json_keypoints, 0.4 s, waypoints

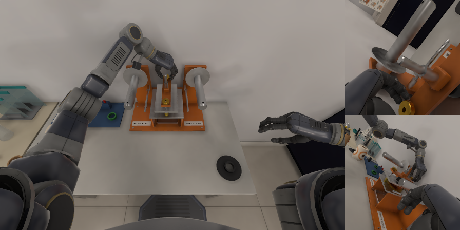R 313 -339 262, 24 41 -88, 44 76 47, 49, tips 15 15 125, 24 79 126, 6 79 125, -10 40 66, -21 39 59. L 643 27 253, 25 -6 -97, 9 100 -4, 33, tips 16 -22 124, 24 -69 126, 6 -70 125, -10 -42 57, -22 -41 52. Base. Head 0 54. Camera 106 -1 670, 58 0 -81, 0 -100 0
{"right": {"points": [285.0, -387.5, 368.3, 298.2, -365.0, 246.3, 328.5, -312.4, 278.6], "thumb": [14.8, 15.0, 124.6], "index": [23.6, 78.5, 125.6], "middle": [6.3, 78.9, 125.2], "ring": [-9.9, 39.9, 65.8], "little": [-21.0, 39.2, 59.4]}, "left": {"points": [612.7, 34.4, 369.3, 645.0, 53.5, 252.4, 640.3, 1.2, 254.3], "thumb": [16.3, -21.8, 124.3], "index": [23.9, -69.1, 125.5], "middle": [6.0, -69.6, 125.2], "ring": [-9.7, -41.9, 57.2], "little": [-22.0, -40.9, 51.7]}, "base": [0.0, 0.0, 0.000], "head": [0.000, 0.949]}

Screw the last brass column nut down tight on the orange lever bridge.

{"right": {"points": [285.5, -387.2, 368.2, 298.5, -364.9, 246.0, 329.1, -311.7, 278.7], "thumb": [14.8, 14.4, 124.7], "index": [24.1, 78.1, 125.6], "middle": [6.3, 79.2, 125.9], "ring": [-10.0, 39.9, 66.0], "little": [-20.7, 39.2, 59.4]}, "left": {"points": [613.6, 33.8, 369.0, 644.8, 53.5, 251.9, 640.2, 1.3, 253.6], "thumb": [16.7, -22.6, 124.2], "index": [23.9, -70.5, 125.5], "middle": [6.0, -69.2, 125.2], "ring": [-9.7, -40.6, 64.0], "little": [-21.4, -39.9, 56.1]}, "base": [0.7, -0.4, 0.000]}
